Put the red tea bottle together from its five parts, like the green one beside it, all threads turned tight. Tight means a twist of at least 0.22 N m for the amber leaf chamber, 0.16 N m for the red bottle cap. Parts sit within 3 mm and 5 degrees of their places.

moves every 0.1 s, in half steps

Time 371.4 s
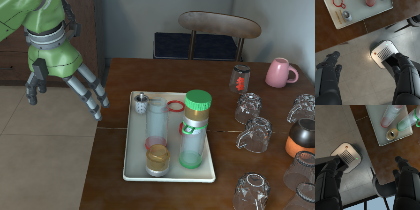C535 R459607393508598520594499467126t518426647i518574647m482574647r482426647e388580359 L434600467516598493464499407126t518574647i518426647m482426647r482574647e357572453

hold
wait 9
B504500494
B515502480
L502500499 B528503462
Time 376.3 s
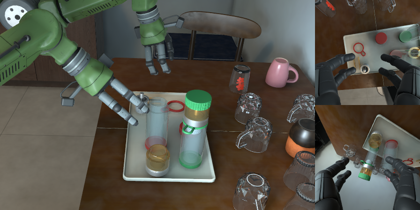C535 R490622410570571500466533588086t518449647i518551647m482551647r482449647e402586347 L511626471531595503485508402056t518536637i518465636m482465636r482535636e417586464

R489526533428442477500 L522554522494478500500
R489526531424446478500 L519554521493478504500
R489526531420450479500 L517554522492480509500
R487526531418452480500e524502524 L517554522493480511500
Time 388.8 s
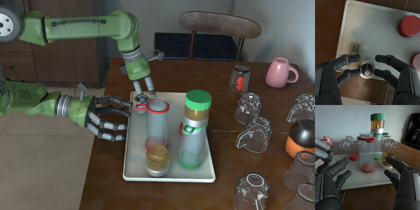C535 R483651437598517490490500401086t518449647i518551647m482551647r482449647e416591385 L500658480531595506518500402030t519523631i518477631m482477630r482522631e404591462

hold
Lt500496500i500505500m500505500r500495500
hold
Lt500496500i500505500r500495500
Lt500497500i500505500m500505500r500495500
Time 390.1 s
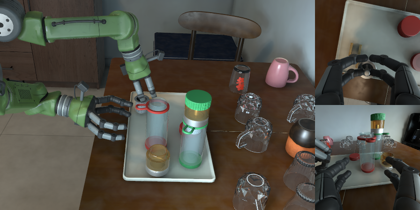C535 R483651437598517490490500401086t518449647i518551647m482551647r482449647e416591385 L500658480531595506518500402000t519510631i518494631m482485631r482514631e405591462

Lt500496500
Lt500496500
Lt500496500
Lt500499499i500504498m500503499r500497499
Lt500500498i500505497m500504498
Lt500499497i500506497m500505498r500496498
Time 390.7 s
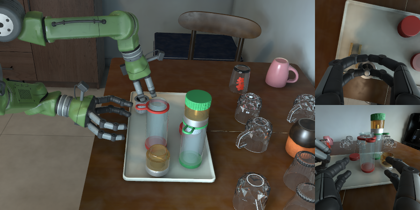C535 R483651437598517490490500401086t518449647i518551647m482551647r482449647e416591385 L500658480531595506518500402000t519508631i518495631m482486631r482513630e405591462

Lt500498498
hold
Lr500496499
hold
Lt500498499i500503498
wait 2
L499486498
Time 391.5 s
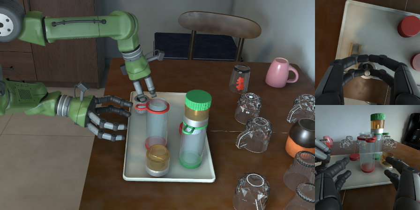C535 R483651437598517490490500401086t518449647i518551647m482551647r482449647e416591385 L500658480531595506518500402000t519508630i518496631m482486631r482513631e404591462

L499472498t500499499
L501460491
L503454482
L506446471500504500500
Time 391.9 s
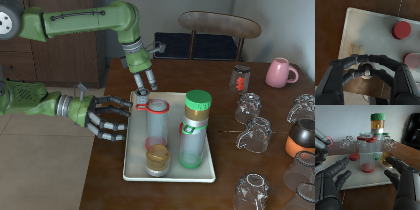C535 R483651437598517490490500401086t518449647i518551647m482551647r482449647e416591385 L500649478532595506517500402000t519509630i518496630m482486631r482513631e404590462

L507440462500510500500i500502498
L510436453501514502500
L514432443501518502500
L515430434498520501500
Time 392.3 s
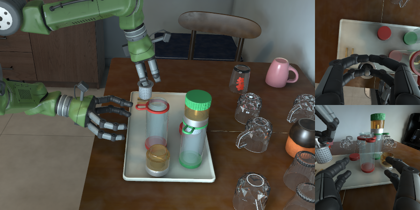C535 R483651437598517490490500401086t518449647i518551647m482551647r482449647e416591385 L503636467532595503506501400000t519509630i518496630m482486630r482513631e406587462

L517430428498522501500
L518432425498522501500
L518436425498522501500
L517444428498520501500
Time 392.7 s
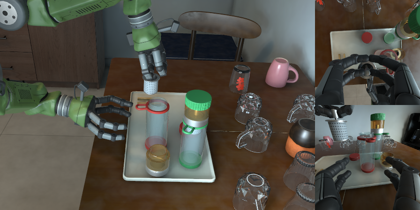C535 R483651437598517490490500401086t518449647i518551647m482551647r482449647e416591385 L507622451532595497491500400000t519509630i518496630m482486631r482513631e412583462

L516452432500518500500
L514464437500516500500
L512472444500514500500
L510486451500510500500
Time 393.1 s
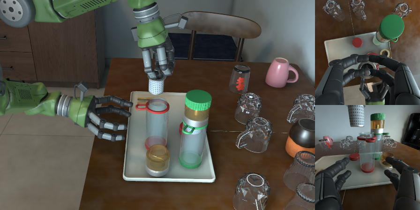C535 R483651437598517490490500401086t518449647i518551647m482551647r482449647e416591385 L510615440531595494481501402000t519509630i518496630m482486630r482513631e419580459

L508498460
L504510474497502499500
L500516487
L499510496
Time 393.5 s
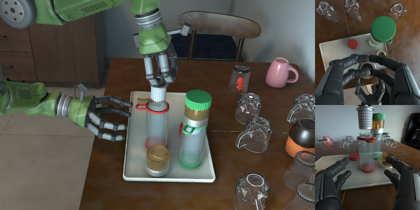C535 R484651437598517490490500401086t518449647i518551647m482551647r482449647e416591385 L511617434531595493478500402000t519509630i518496630m482486631r482513631e420580458

L499502498
hold
hold
L497506499
L496514499
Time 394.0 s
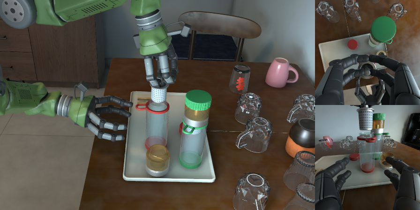C535 R484651437598517490490500401086t518449647i518551647m482551647r482449647e416591385 L511618434531595493478500402000t519509630i518496630m482486631r482513631e420580458

L496522499
L497526499
L497530499t500499499
L497534499
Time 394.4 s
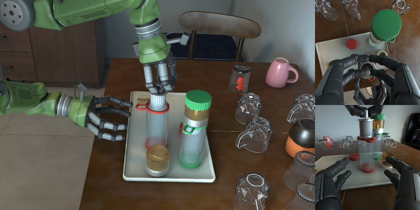C535 R483651437598517490490500401086t518449647i518551647m482551647r482449647e416591385 L511624434531595493478500402000t519509630i518496630m482486631r482513631e419582458

L497532499
L497526499
L497518499
L497514499
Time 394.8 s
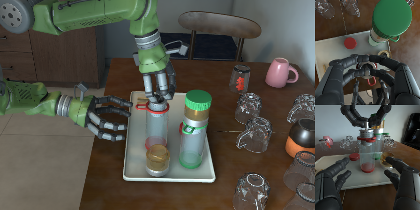C535 R484651437598517490490500401086t518449647i518551647m482551647r482449647e416591385 L511630434531595493478500402000t519509630i518496630m482486631r482513631e418584458

hold
hold
hold
hold
Lt500500499i500500499m500503498r500497498
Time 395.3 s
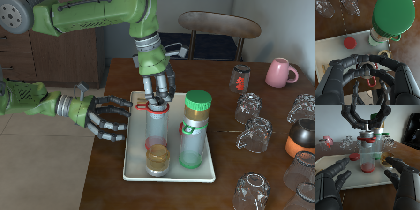C535 R483651437598517490490500401086t518449647i518551647m482551647r482449647e416591385 L511631434531595493478500402000t519509630i518496630m482486631r482513631e418584458

Lt500506500i500493500m500499499r500502499
Lt500512502i500485501m500494500r500507500
Lt500512501i500483501m500493500r500508500
Lr500507500
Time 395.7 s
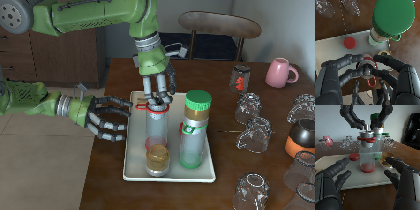C535 R483651437598517490490500401086t518449647i518551647m482551647r482449647e416591385 L511631434531595493478500402023t519520631i518482631m482481630r482519631e418584458

Li500494500
Lr500501500
hold
Lt500499500i500501500
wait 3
L497492499
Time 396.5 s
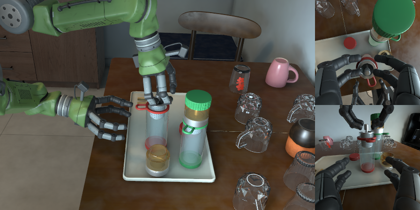C535 R483651437598517490490500401086t518449647i518551647m482551647r482449647e416591385 L511631434531595493478500402026t519521631i518479630m482479630r482521630e418584458

L497478499
L499468498
L498464501
L498470501
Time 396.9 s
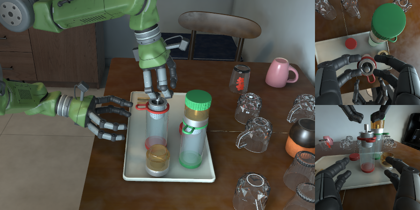C535 R483651437598517490490500401086t518449647i518551647m482551647r482449647e416591385 L511625434531595493478500402026t519521631i518479630m482479630r482521630e419582458

L497484499
hold
hold
hold
Lt500502502i500498502m500498502r500502502
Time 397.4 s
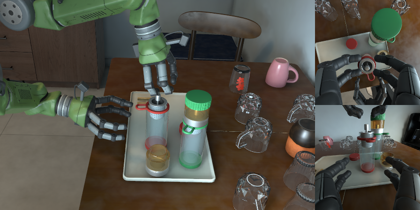C535 R484651437598517490490500401086t518449647i518551647m482551647r482449647e416591385 L511623434531595493478500402026t519521631i518479631m482479630r482521630e419582458

Lt500512510i500487511m500487511r500513511
Lt500531517i500468517m500468517r500532517
Lt500543514i500459514m500459514r500541514
Lt500535506i500464506m500464506r500536506
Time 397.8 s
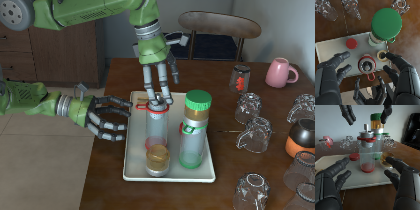C535 R483651437598517490490500401086t518449647i518551647m482551647r482449647e416591385 L511623434531595493478500402098t519558649i518444648m482444648r482556648e419582458

Lt500524499i500475499m500475499r500525499
hold
Lm500494499
hold
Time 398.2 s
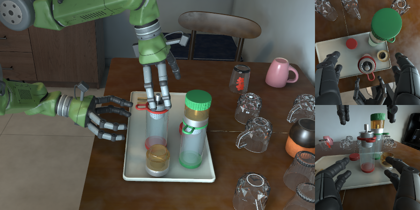C535 R483651437598517490490500401086t518449647i518551647m482551647r482449647e416591385 L511623434531595493478500402126t519574647i518426647m482426646r482574647e419582458

L493492498502502499500t500490500i500506500m500507500r500494500
L481480493504504499500t500487500i500512500m500512500r500488500
L469478487510518499500t500488500i500512500m500511500r500488500
L456486480521542500500t500493500i500511500m500511500r500489500
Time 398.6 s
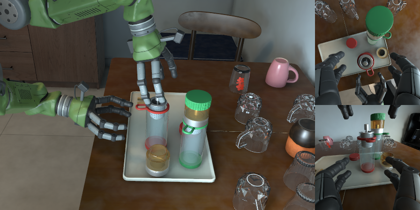C535 R484651437598517490490500401086t518449647i518551647m482551647r482449647e416591385 L507620432531595495469505405107t519561647i518438647m482438647r482562647e417581458

L452496475530560501500t500495500i500511500m500511500r500489500
L457504471536570501500t500496500i500511500m500511500r500489500
L464510467537574503500t500495500i500511500m500511500r500489500
L468514466538576507500t500493500i500511500m500511500r500489500
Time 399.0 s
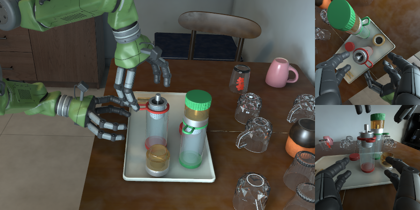C535 R483651437598517490490500401086t518449647i518551647m482551647r482449647e416591385 L498621427530595504427525437088t519555647i518451647m482451647r482549647e413582458

L476518464540574508500t500492500i500510500m500510500r500496500
L484522461539574511500t500492500i500504500m500504500r500495500
L491524459538574513500t500492500i500503500m500503500r500496500
L498526461538574515500t500502500i500502500m500502500r500498500
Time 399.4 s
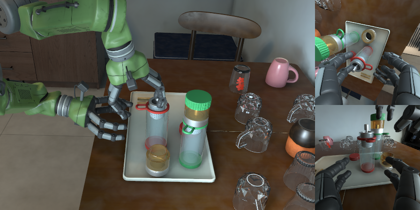C535 R483651437598517490490500401086t518449647i518551647m482551647r482449647e416591385 L495626419527595516405529492071t519545647i518458647m482458647r482543647e416583454

L506528460537574518500t500499499i500509499m500510499r500492499
L513530462535574518500t500499500i500501500m500501500r500499500
L521534466534572521500t500496500
L530538468532570521500t500495500r500502500
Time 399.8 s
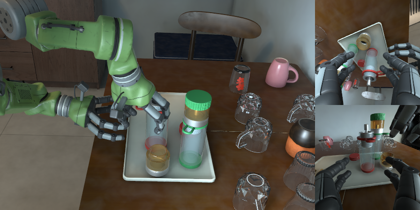C535 R483651437598517490490500401086t518449647i518551647m482551647r482449647e416591385 L499633412525593527413510548068t519544647i518460647m482460647r482541647e424583446

L532546475522554518500
L531554490511530509500
L525558505
L516552512499502498500
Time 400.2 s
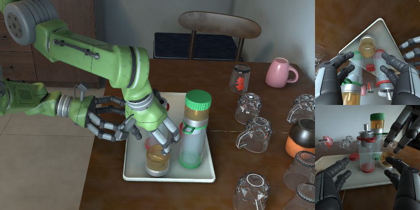C535 R484651437598517490490500401086t518449647i518551647m482551647r482449647e416591385 L505645410524592530423499564066t519541647i518459647m482459647r482541646e430583440

L509542514
L506530513
L504518507
L501508502
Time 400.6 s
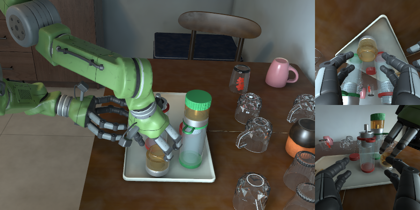C535 R483651437598517490490500401086t518449647i518551647m482551647r482449647e416591385 L507651412525592530424500564066t519541647i518459647m482459647r482541646e431585441

hold
L498498501500500500500
L498498501
L498504501
L498512501
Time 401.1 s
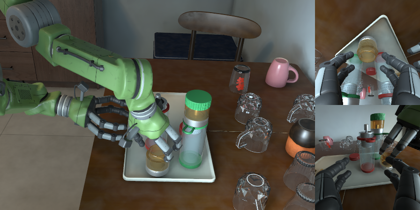C535 R483651437598517490490500401086t518449647i518551647m482551647r482449647e416591385 L507651412525592530424500564066t519541647i518459647m482459647r482541646e431585441

L498520501
L500528500
L499532498
L497530499
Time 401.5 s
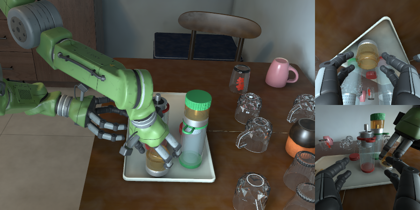C535 R484651437598517490490500401086t518449647i518551647m482551647r482449647e416591385 L507657412525592530423500564066t519541647i518459647m482459647r482541646e432585440

L498522501
L496518501
L497510499
hold
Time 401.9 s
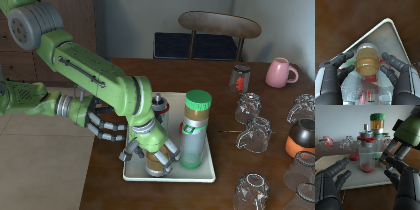C535 R483651437598517490490500401086t518449647i518551647m482551647r482449647e416591385 L507661412525592530424500564066t519541647i518459647m482459647r482541646e432586440

L498500501
Lt500497500i500503500m500503500r500497500
Lt500495500i500505500m500505500r500495500
L500500500t500495500r500495500
Lt500495500i500505500m500505500r500495500
Lt500495500i500505500m500505500r500495500
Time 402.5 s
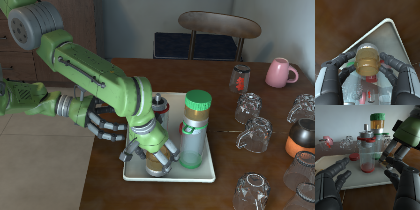C535 R483651437598517490490500401086t518449647i518551647m482551647r482449647e416591385 L507661412525592530424500564056t519536647i518464647m482464647r482536646e432586440

Lt500495500i500505500m500505500r500495500
Lt500495500i500505500m500505500r500495500
Lt500499500i500501500m500501500r500499500
Lt500491498i500514497m500514497r500488498
Lt500482495i500527492m500526492r500475493
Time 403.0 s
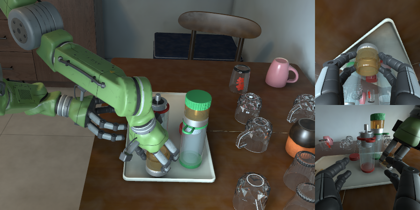C535 R483651437598517490490500401086t518449647i518551647m482551647r482449647e416591385 L507661412525592530424500564049t519532647i518468647m482468647r482532647e432586440

Lt500475492i500535487m500535487r500466488
Lm500533488
hold
Li500533488
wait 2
R506502500 L494484495
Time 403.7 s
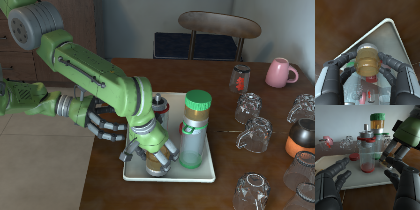C535 R483651437598517490490500401086t518449647i518551647m482551647r482449647e416591385 L507661412525592530424500564047t519531646i518469646m482469646r482531646e432586440

R515506500 L490468488
R518508498 L486450483
R520508496 L480440483
R522510497 L469426489500504500500
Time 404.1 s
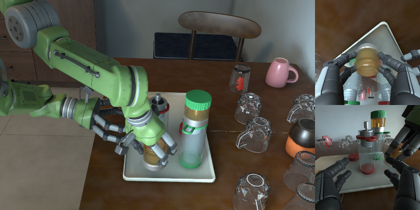C535 R487653437598517490490500401086t518449647i518551647m482551647r482449647e417591386 L504652409525592530424500565047t519531646i518469646m482469646r482531646e430585440

R525512499 L460420498501510502500
R527514498 L452414515499524504500
R530512497 L452412534499538504500
R530510497 L459412551499548503500
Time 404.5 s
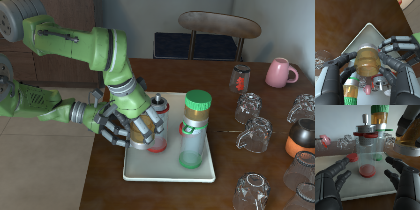C535 R494656436598517490489500401086t518449647i518551647m482551647r482449647e419591389 L495635412528593524435500576047t519531646i518469646m482469646r482531646e420584448

R529506499 L475414560499554503500
R527506498 L498418566498556501500
R526504496 L517424566499554498500
R522504495 L534438563503550497500
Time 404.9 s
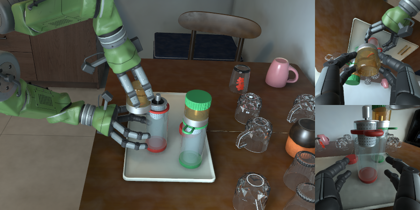C535 R500657436598517490490500401086t518449647i518551647m482551647r482449647e422591391 L494618425535593509470502595047t519531646i518469646m482469646r482531646e411584458

R520502496 L547454556505544496500
R516502497 L548478546505530496500e523508499
R514502498e508496506 L542498533503514497500
R510502497e507494508 L524514517
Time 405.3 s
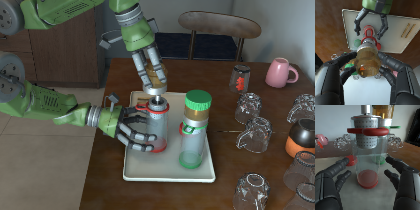C535 R504658435598517490490500401086t518449647i518551647m482551647r482449647e424592392 L504613434538592503493500600047t519531646i518469646m482469646r482531646e414585458

R508498498e506494506 L508520506500502500500
Re503500501 L497516499
hold
hold
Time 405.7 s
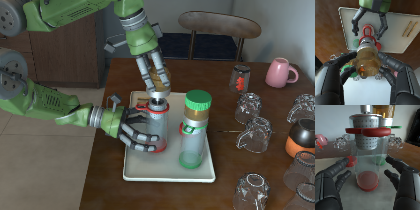C535 R505658435598517490490500401086t518449647i518551647m482551647r482449647e424591392 L506616435538592502494500600047t519531646i518469646m482469646r482531646e414586459

hold
Rt500505500i500498500m500498500r500502500
Rt500507500i500495500m500495500r500505500 L499504498
L499508498
Rt500502500i500495500m500495500r500505500 L499510498
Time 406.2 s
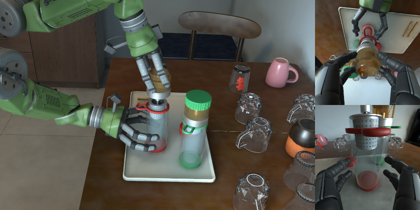C535 R505658435598517490490500401076t518455647i518548647m482548647r482452647e424591392 L506617435538592502493500600047t519531646i518469646m482469646r482531646e414586459

Ri500496500m500496500 L497508499
L497510499
Rt500497500r500502500 L497510499
Rt500506500i500487499m500487499r500513499 L497510499
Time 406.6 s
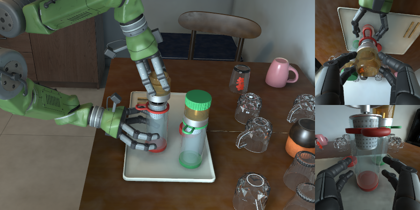C535 R505658435598517490490500401073t518455647i518544647m482544647r482455647e424591392 L506619435538592502493500600047t519531646i518469646m482469646r482531646e414587459

Rt500501500i500499500m500500499r500501500 L497508499
Rt500507499i500493499m500493499r500507499 L497510499
Rt500498500i500506500m500506500r500494500 L497510499
L497510499
